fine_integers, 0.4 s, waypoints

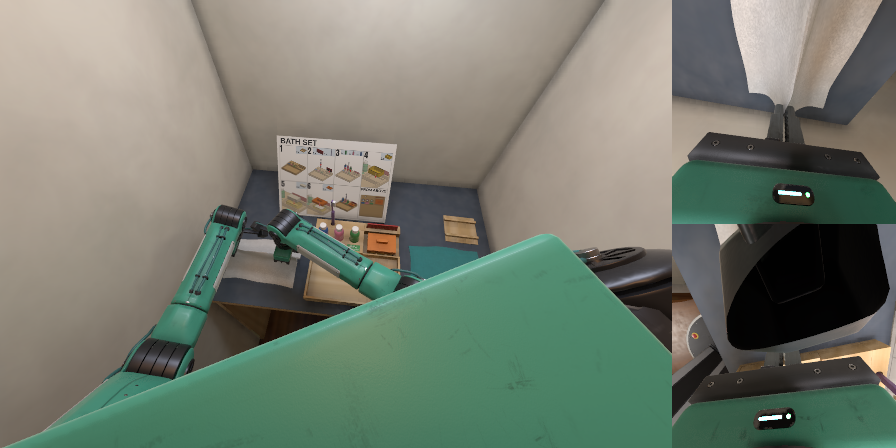R 548 -15 79, 11 10 -99, 87 -49 5, 4. L 640 142 80, 18 21 -96, -87 50 -5, 4. Base. Head -21 57. Camera 115 -23 889, 51 -20 -84, -36 -93 0
54792,-1531,7908,-26786,-15629,-2300,436,63989,14190,7973,-14493,24797,1326,433,0,0,0,-3703,9940

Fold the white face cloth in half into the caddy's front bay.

54579,-1958,14677,-26953,-16267,-2738,0,63401,14219,14835,-14879,24274,570,0,2,-2,-2,-3695,9940
